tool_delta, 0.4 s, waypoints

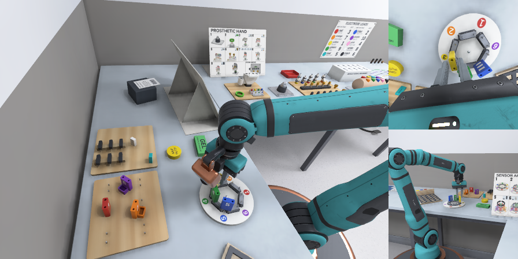R 129 504 367, 0 100 0, 72 0 -70, 23. Camera 1353, 7 65 76, 99 -10 0

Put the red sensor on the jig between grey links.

R454475468500500537500
